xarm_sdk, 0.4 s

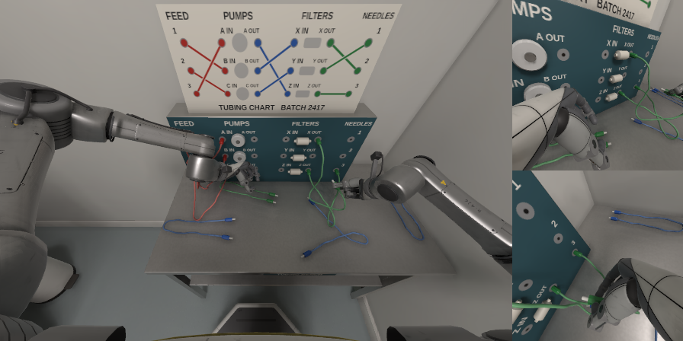R 545 -304 170, 46 66 -59, 27 -74 -61, 1, tips 18 39 122, 19 64 124, 7 49 67, -11 47 60. L 560 -1 165, -22 -62 -75, -94 33 0, 17, tips 16 -28 122, 17 -74 124, 7 -47 80, -11 -43 71. Base. Head 0 46. Camera 136 -1 685, 69 0 -72, 0 -100 0
right.set_servo_cartesian([545.3, -303.6, 169.5, -134.0, -31.2, -8.2])
right.set_gripper_position(10)
right.move_thumb(17.8, 39.0, 121.7)
right.move_index(18.6, 64.0, 123.6)
right.move_middle(7.1, 48.8, 67.2)
right.move_ring(-10.8, 47.1, 59.6)
left.set_servo_cartesian([559.6, -1.1, 165.0, 179.8, -41.0, -109.0])
left.set_gripper_position(138)
left.move_thumb(15.9, -27.6, 122.4)
left.move_index(17.3, -74.4, 123.6)
left.move_middle(6.8, -46.9, 80.1)
left.move_ring(-10.5, -43.5, 71.4)
base.move(0.0, 0.0, 0.0)
head.move(0.0, 45.9)

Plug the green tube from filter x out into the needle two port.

right.set_servo_cartesian([605.8, -364.9, 178.0, -110.3, -15.1, -31.1])
right.set_gripper_position(0)
right.move_thumb(20.8, 62.9, 110.7)
right.move_index(23.6, 38.9, 107.6)
right.move_middle(7.1, 48.0, 67.5)
right.move_ring(-10.8, 46.4, 59.0)
left.set_servo_cartesian([559.2, -1.8, 165.3, 179.8, -41.1, -109.0])
left.set_gripper_position(136)
left.move_thumb(15.4, -27.2, 122.8)
left.move_index(17.3, -74.1, 123.5)
left.move_middle(6.6, -47.0, 79.9)
left.move_ring(-11.2, -43.4, 71.3)
